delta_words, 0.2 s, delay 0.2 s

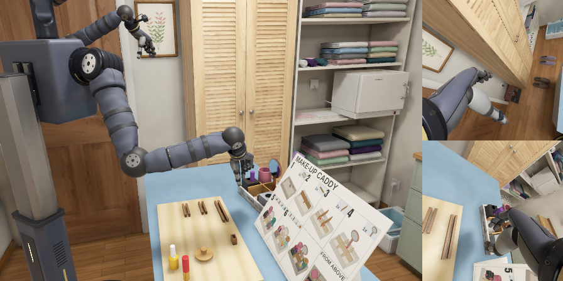R 94 481 980, 11 99 -1, 24 -1 97, 35, tips 15 22 124, 23 72 126, 6 72 125, -10 41 66, -22 39 60. L -331 55 1553, 0 100 0, -49 0 -87, 96, tips 15 12 123, 21 -106 124, 4 -106 125, -13 -107 122, -28 -104 102. Base. Camera 632, -1 32 95, 100 3 0

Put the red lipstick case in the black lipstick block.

R left 56 down 7 near 105 tipnear 1 cw 3 tipright 3 close 1t500501500i501500500m500500500r500500500l500500500 L away 1 B500500500
